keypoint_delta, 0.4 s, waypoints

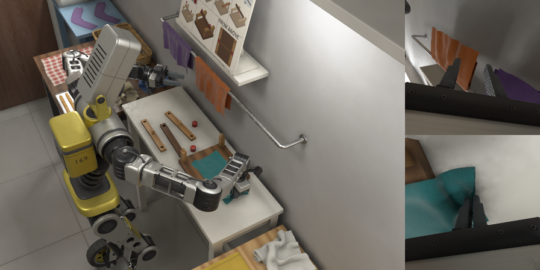R 154 1471 1151, -3 100 5, 48 6 -87, 5. L -82 1217 1570, 96 0 -27, 27 0 96, 44. Base. Camera 1485, 1 70 71, 100 -1 0

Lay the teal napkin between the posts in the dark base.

R499504500502500494498500502 L501500500499501500499501500 B500500500
